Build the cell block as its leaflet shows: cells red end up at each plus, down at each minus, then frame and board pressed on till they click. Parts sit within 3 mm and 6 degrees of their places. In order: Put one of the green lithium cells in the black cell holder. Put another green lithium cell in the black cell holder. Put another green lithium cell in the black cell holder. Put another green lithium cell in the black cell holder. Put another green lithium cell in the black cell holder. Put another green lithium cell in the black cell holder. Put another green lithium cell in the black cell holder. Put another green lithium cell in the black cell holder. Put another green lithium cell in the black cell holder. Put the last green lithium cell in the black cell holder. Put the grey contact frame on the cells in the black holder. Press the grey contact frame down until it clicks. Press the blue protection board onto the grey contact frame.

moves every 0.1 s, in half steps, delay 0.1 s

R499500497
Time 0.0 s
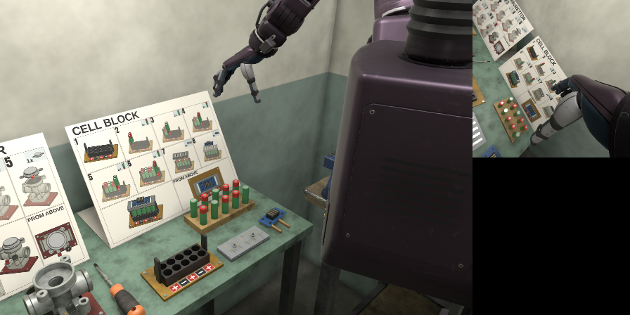C528 R501569457500600500409500541081t513490603i518589604m503590605r489590602l476588586e561477424

R499496497
R499486497e500488500
R499470497e501472503
R499458497e501460503
R499448497e500452496
R499446497e499450493
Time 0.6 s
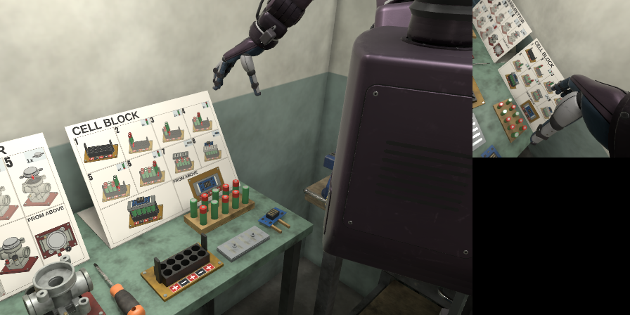C528 R501564457500600500409500541081t513490603i518589604m503590605r489590602l476588586e561472424

R499450497e499454497
R499456497e501458503
R500454500e502456501
R501454498e500456500
R499456497e502456501
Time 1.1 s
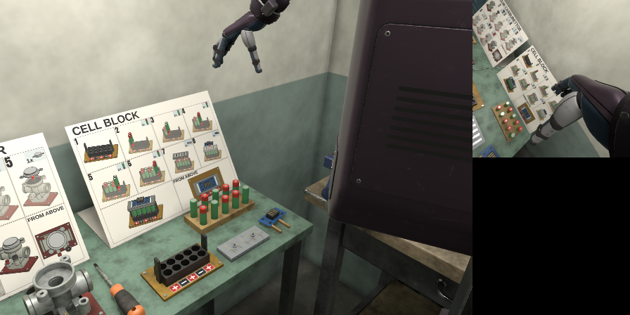C528 R501551457500600500409500541081t513490603i518589604m503590605r489590602l476588586e561460423

R499458497e501460503
R499458497e501460503
R499458497e501458503
R499456497e501458503
R499458497e502460505
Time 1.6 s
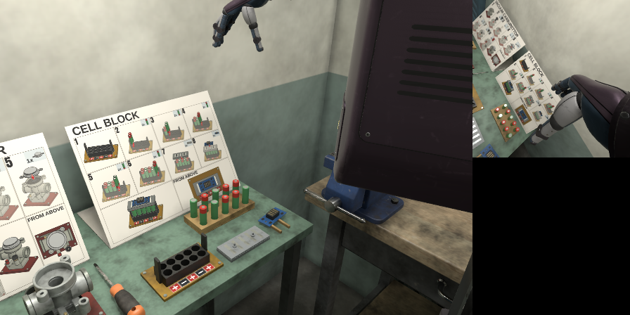C528 R501540457500600500409500541081t513490603i518589604m503590605r489590602l476588586e561449423

R499466497e504466511
R499480497e503478513
hold
hold
hold
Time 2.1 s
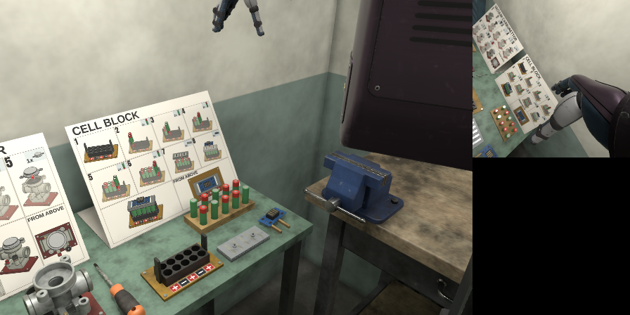C528 R501534457500600500409500541081t513490603i518589604m503590605r489590602l476588586e561441425

hold
hold
hold
Ri499500500m500490501r500495501l500499500
Ri497500500m500463490r500472498l501485506
Ri496500500m501450470r501448478l504459500
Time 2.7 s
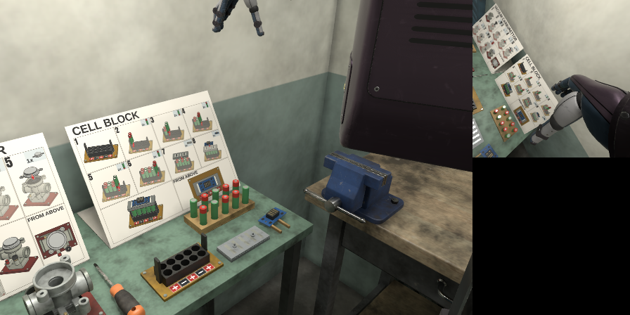C528 R501534457500600500409500541081t513490603i518589604m503588606r489589602l476587586e561441424

Ri496500500m502462462r502453460l506447479
Rm502482470r501474458l504462462
Rm501496486r501493476l501485465
Rm500498494r501499490l501499483
Rm500500496r500500496l501500495
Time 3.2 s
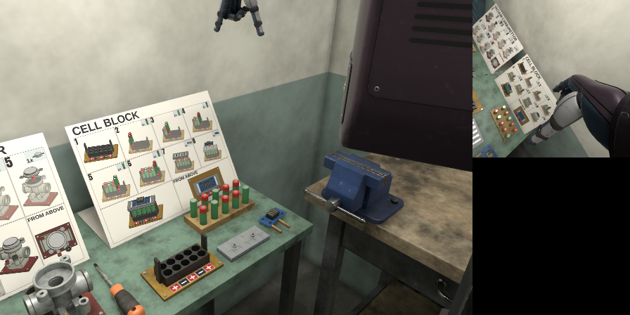C528 R501534457500600500409500541060t513489603i513588604m505537567r491534560l482532557e561441424

R501500498r500500497l501501497
R504500504502502501500
R513500518503504504500l500500499
R526504533505504507500
R542510546507506508500
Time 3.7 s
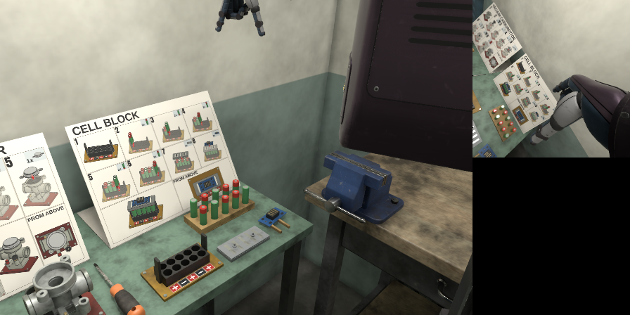C528 R502534459499600501409499542060t513489603i513588604m505537563r492534556l482533550e563442425

R554522554506508510500
R561538557506510510500
R564558552505508507500
R561582544504508504500
R549606531500510500500e565610544
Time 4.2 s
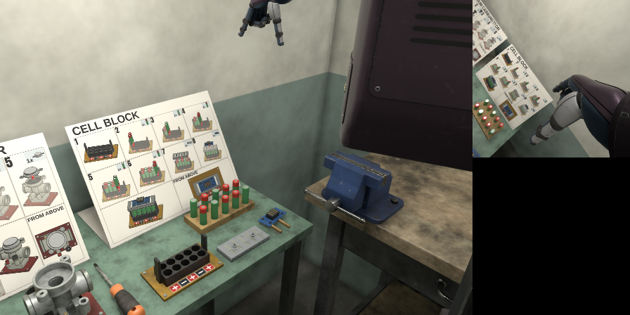C528 R516541473491599506413489547060t513489603i513588604m505537563r492534556l482532550e580455433

R529628519494516499500e546628547
R510642503488520496500
R487648489487522494500
R469650473488524492500
R453642461488524492500
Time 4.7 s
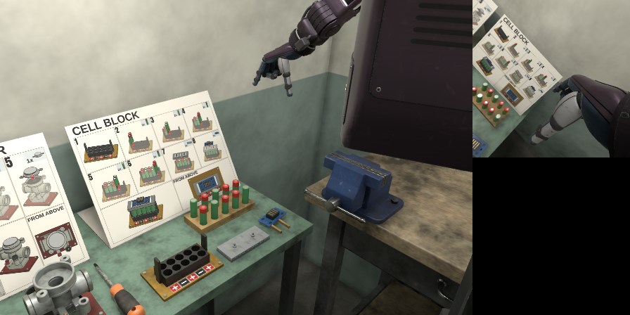C528 R522575477492600500420494560060t513489603i513588604m505537563r492534556l482532550e590487445

R437630451490522493500
R427616441495518493500e434622512
R417602434497514492500e421606505
R411578433503508495500e416590498
R416564431504506496500e419580491
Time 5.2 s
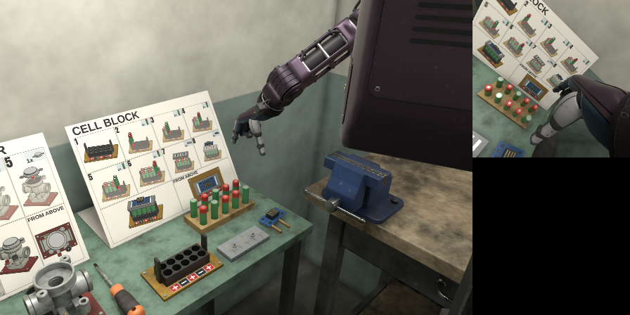C528 R506607464498600493431504573060t513489603i513588604m505537563r492534556l482532550e575519449

R420548436505504498500e424564487
R428534442507502499500e429550485
R437522451e438538485
R451514460506500501500e451526487
R463508470e462518490
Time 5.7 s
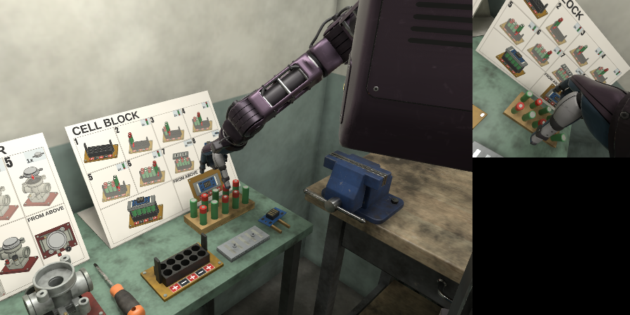C528 R487619449501600497434502575060t513489603i513588604m505537563r492534556l482532550e556535446

R480502481504500502500
R493500492
hold
hold
hold
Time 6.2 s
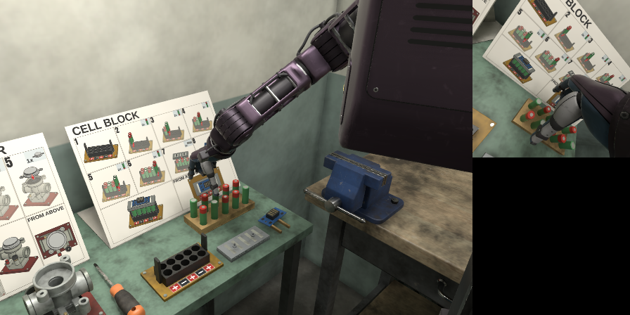C528 R482620445500600500434500575060t513489603i513588604m505537563r492534556l482532550e551538445

hold
R500498496
hold
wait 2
R500514496t500511501i500488501
R500530496t500512501
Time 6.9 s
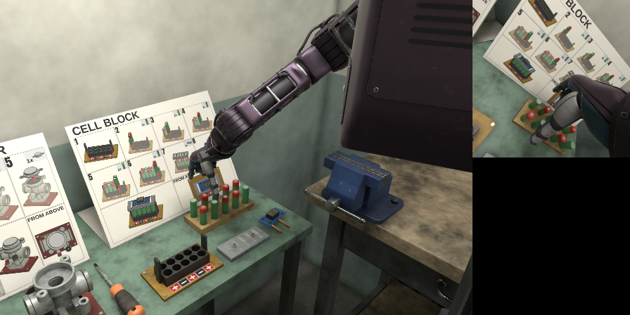C528 R482620445500600500434500575060t513489603i513588604m505537563r492534556l482532550e551538445

R500542496t500514500i500487500
R500544496t500512500i500490500
R500540496t500513500i500488500
R502530496t500507500i500495500
R501514498t501521497i502481497m500500498r500500498l500501498
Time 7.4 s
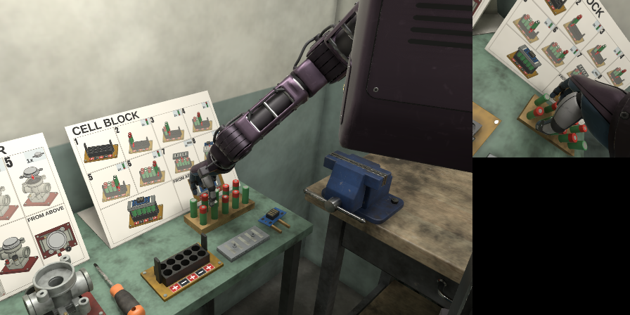C528 R482630444500600499434500575032t513509604i513568606m505537563r492534556l482532550e549544441

Rt500502500i500496500m500500499r500501500l500501500
Rt500502500r500500501
Rm500500501r500500501l500500501
R499502497t500502500i500496500
R499512497t500504500i500495500
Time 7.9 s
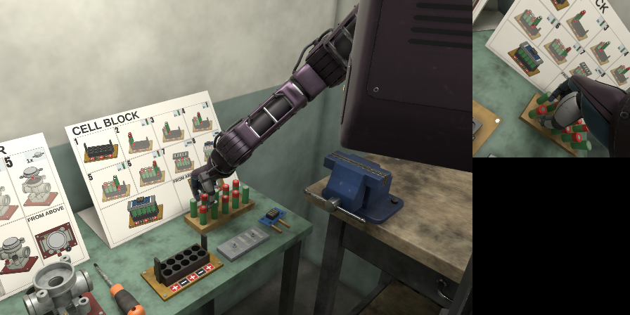C528 R482632444500600500434500575019t513517604i513561605m505537562r492534556l482533550e548545440

R499520497501500498500t500505500i500495500
R501522498i500495500
R500518500t500503500i500495500
R498512499t500503500i500495500
Rt499503500i500494500
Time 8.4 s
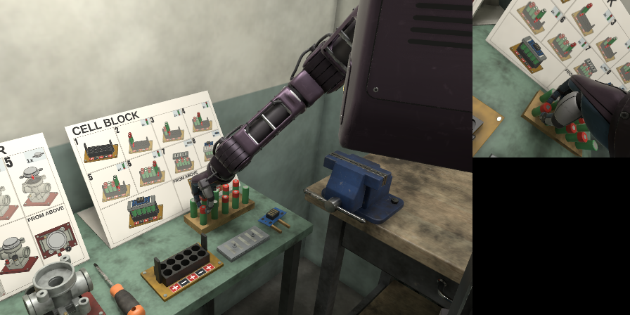C528 R482636444501600500434500575011t513522604i513554606m505537562r492534556l482533550e547547438

R501502498t499503500i500494500
Rt500502500i500496499
Rt501505499i501494498m500500497r500500498l500500498
Rt501506498l501500498
R499498497t501509498i501492498r500500497
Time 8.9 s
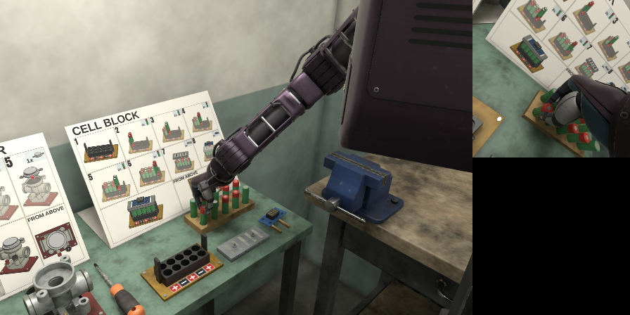C528 R482637444500600500434500575008t513523605i513550606m505537562r492534555l482533550e547548438

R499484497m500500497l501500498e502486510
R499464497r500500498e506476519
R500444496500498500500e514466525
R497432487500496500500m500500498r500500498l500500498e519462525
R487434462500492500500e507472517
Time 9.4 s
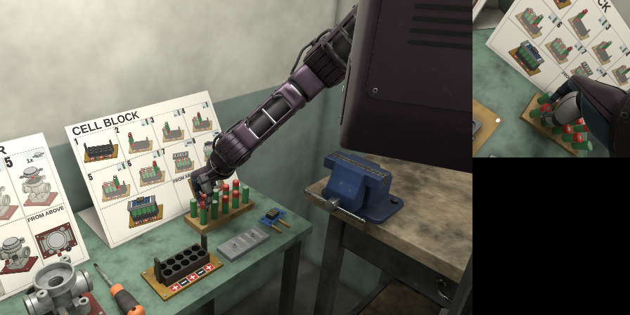C528 R482631444500600500433500575007t513524604i513550606m505537558r492534552l483533547e548544441

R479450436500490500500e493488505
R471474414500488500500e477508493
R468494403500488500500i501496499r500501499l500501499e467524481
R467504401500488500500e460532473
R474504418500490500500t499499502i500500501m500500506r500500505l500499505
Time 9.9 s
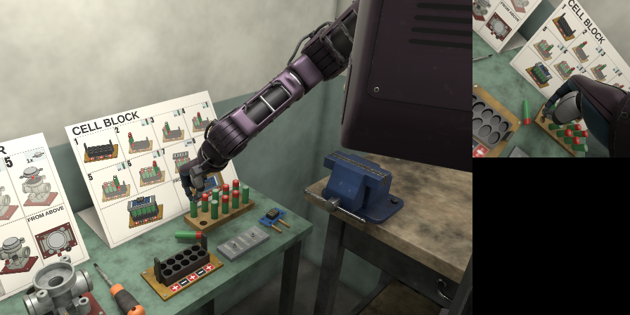C528 R477621428500600500427500569000t514531603i514542604m505537556r492534550l482534545e545543441

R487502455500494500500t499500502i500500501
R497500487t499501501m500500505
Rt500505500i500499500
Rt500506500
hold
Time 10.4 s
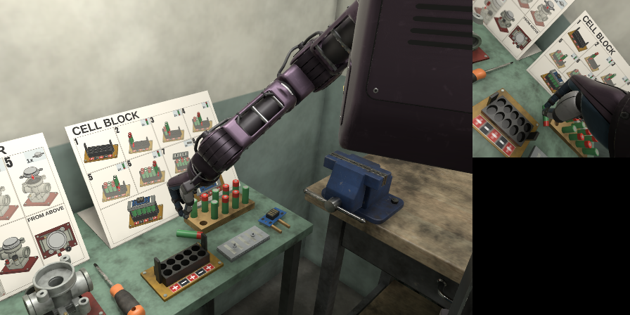C528 R473622418500600500424500565000t513531605i514543605m505537562r492534555l482533550e541546438

R500500500500504500500t500503500i500499500
R499506511500518500500t500496500i499505501
R501514521500530500500t500488500i499513501
R500518527500536500500t500484499i498519500
R499516529502536501500t500486499
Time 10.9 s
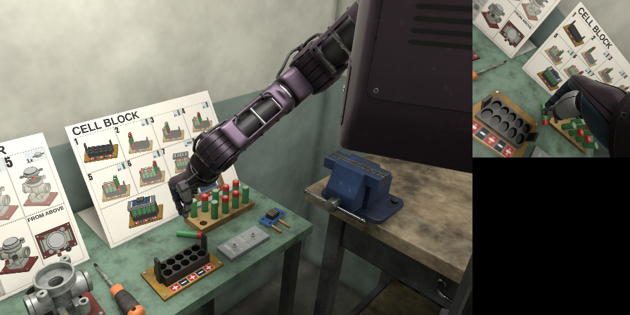C528 R473623420500600500432500573000t512530605i514547606m505537562r492534555l482533550e540548436

R500516527502536501500i500509497
R500516527500536500500
R500516527500538500500i500500499
R500516527501538498500e480508486
R501516525500536500500
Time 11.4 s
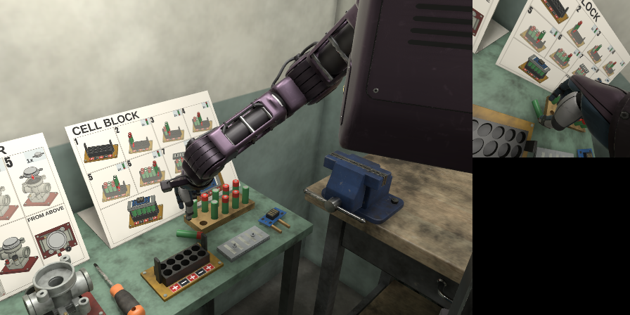C528 R473627428500600500459500591020t512517604i513562605m505537562r492534555l482533550e538552432

R499518524502536501500
R500522522500536500500
R499524520500536500500
R499526515500536500500
R499528511503534499500
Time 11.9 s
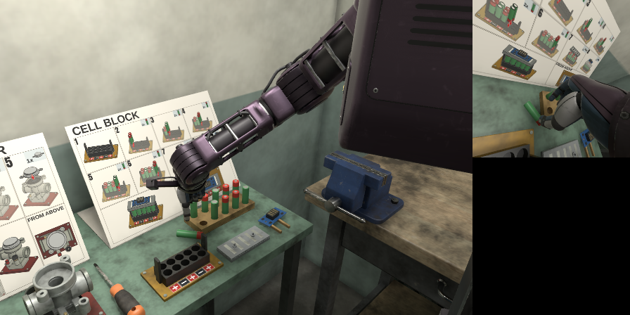C528 R473633434500600499490501600021t512516604i512562605m505537562r492534555l482533550e533555427

R500534509503528499500
R502538505500520500500
R501538503500512500500
R500530500
R499516497
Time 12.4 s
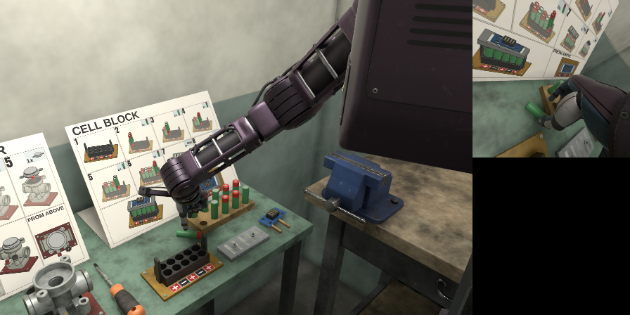C528 R473642437500600500512500599021t512516604i512562605m505537562r492534555l482533550e526560418

hold
R501500498
hold
hold
R497514496t500505500i500496500
R495528497501500503500
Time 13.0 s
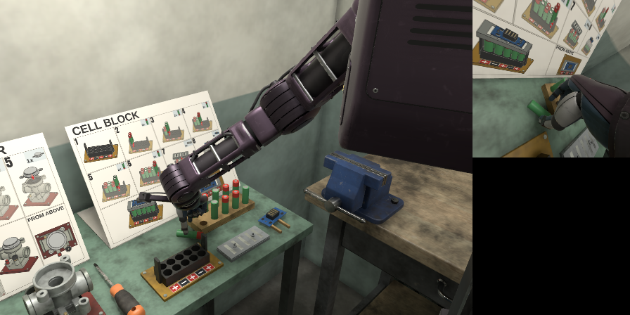C528 R473644437500600500513500599021t512516604i512562605m505537562r492534555l482533550e525560416

R495530497
R498524499t500504500i500496500
R501516498t500503500i500496500
R501508498t500503500
Rt500503500i500496500
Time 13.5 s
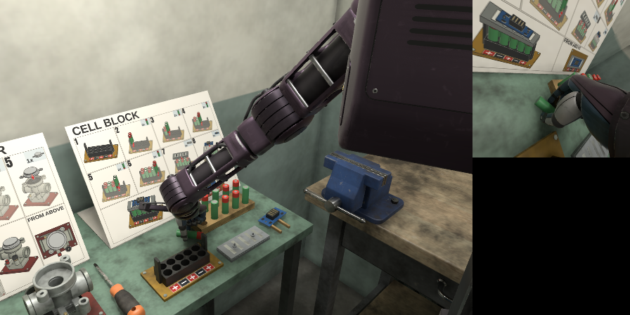C528 R472651437499600500513500599011t512523604i513556605m505537562r492534555l482533550e521562409

Rt500504500i500496500
hold
Rt500499500i501495500
Rt500503499i500496499l500500499
Rt501506498i501494498m500500497r500500498l500500498
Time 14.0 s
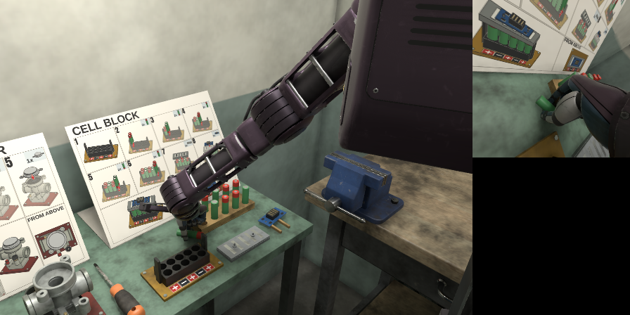C528 R472651437499600500513500599008t513525605i513553606m505537562r492534555l482533550e521562409

Ri501496498l501500498
Rt501507499i501495499r500500497l501500498
Ri501494499m500500497l501500498
Rt500506499r500500498
Rm500500497r500500498l500501498
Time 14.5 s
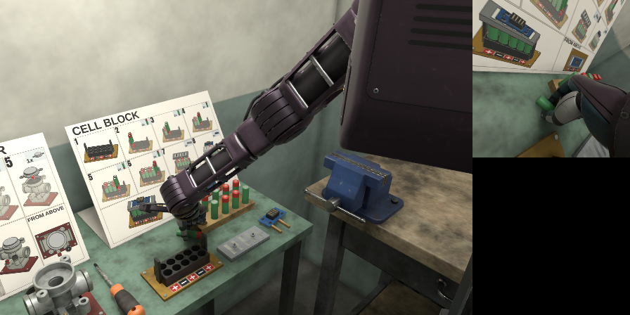C528 R472651437499600500513500599006t513526605i513553605m506537558r492534552l483533547e521562409

R499498497
R496486498
R492472498
R486468493500488500500r500501499l500501499
R479476485500476500500e505488525
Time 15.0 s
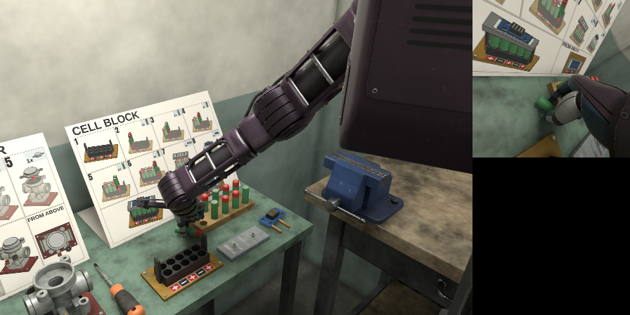C528 R471648436499600500512500599006t513526604i513552606m506537556r492534551l482534546e522562411

R476486481501466498500
R475494479501464498500
R478498478500462500500
R478500478499462502500
R479500480500460500500
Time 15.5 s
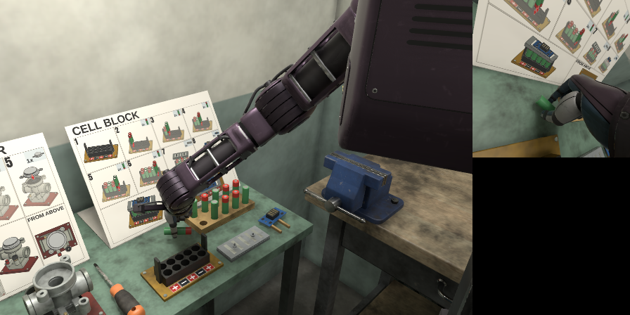C528 R465645432500600500481500598006t513526604i513552606m506537556r492534550l482534545e523560415

R479502480500460500500
R484512483500462500500
R490520488500464500500
R495526493500474500500
R497524496
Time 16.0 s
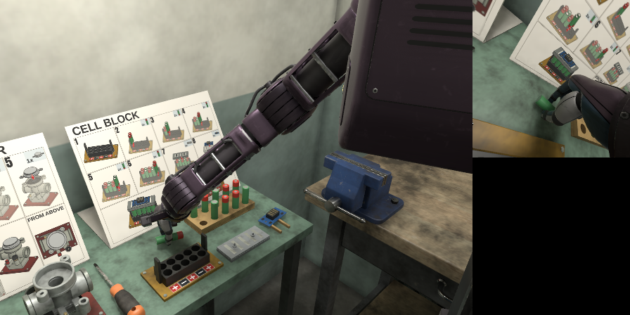C528 R461648428500600500450500587006t513526604i513552606m506537556r492534550l482534545e523560415

R499516497
R501504498500500500500
hold
hold
Rt501505499i501496499
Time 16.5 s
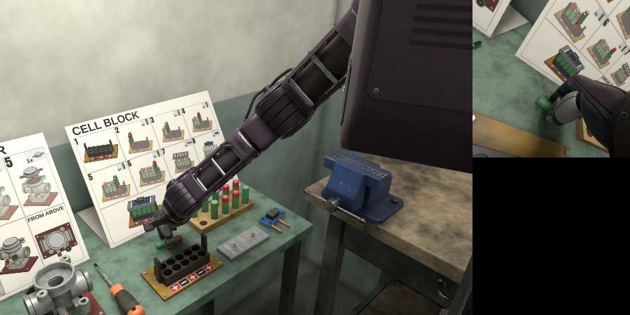C528 R460651428500600500448500585006t513526605i513552605m506537556r492534550l482534545e522561413

R501500498t500502500i500499500
R501498498t500499500i500501500
R503496499t500497500i500504500
R508486502498500504500t500495500i500505500
R514476507495500511500t500491500i500509500m500500502r500500502l500500501
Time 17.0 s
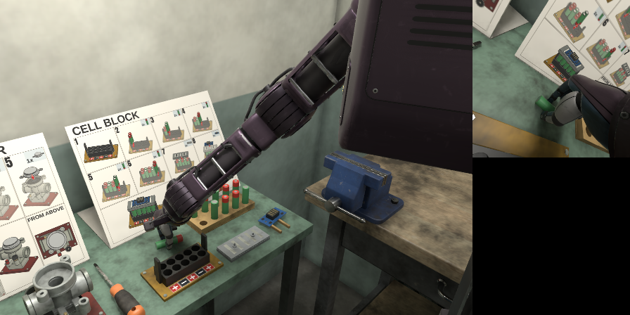C528 R461651428500600500448500585010t513524605i513555606m506537556r492534550l482534545e523561413

R526478515489500517500t500494500i499507500r500500503l500500502e547484553
R533484519487500522500i499504500m500500505l500499504e555486550
R534490517489500517500r499500503
R528494512493500510500m500500504l500499502
R513496506498500504500l500499502
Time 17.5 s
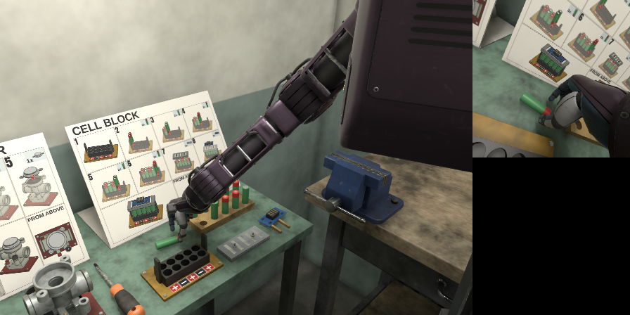C528 R467646432486599491448500585020t512517605i512562606m506537561r492534553l482534548e534558425

Rr500500501
Rr500500501
R501500498
hold
hold
hold
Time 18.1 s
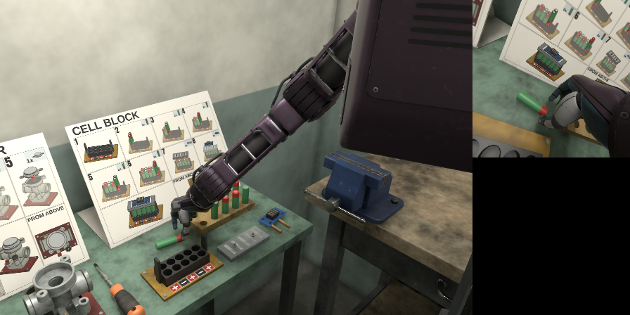C528 R468646433485598491448500585020t512517605i512562606m506537562r491534555l482533550e537558426

R501500498
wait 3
R499510497500504500500t500506500i500493500
R498520495501506498500
R497522492501506498500t500506500i500493500
R496516494t500505500i501493500
R499510497t500505500i501493500
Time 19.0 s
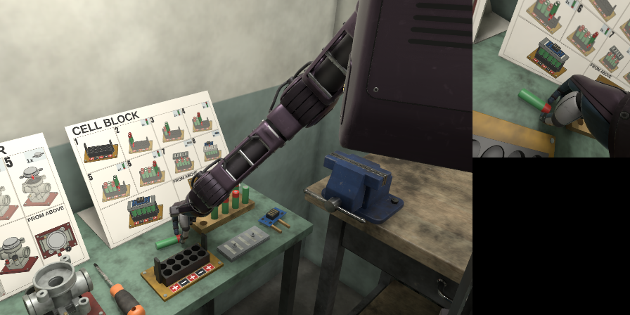C528 R468650432486599491450500587012t513522605i512556606m506537562r491534555l482533550e535560423

R498506499t500505500i501493500
Rt500503499i500496499
Rt501507497i501493497m500500498r500500499l501500498
Rm500500497r500500498
Rt500509498i501491498
